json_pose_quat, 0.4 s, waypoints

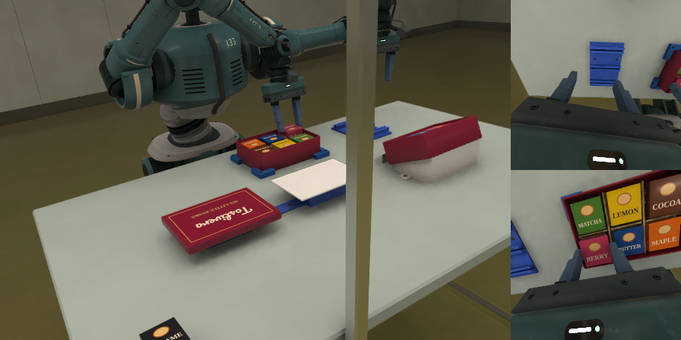R 269 138 70, 20 0 -98, -1 -100 0, 49. L 327 399 156, 0 0 -100, -20 -98 0, 66. Base. Camera 1209 -507 469, -79 44 -42, 52 85 -8
{"right": {"position": [0.269, 0.138, 0.070], "rotation": [0.001, 0.995, -0.003, 0.103], "gripper": 0.049}, "left": {"position": [0.327, 0.399, 0.156], "rotation": [0.000, 0.995, -0.099, 0.000], "gripper": 0.066}, "base": [0.000, 0.000, 0.000]}

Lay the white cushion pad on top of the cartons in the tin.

{"right": {"gripper": 0.057}}
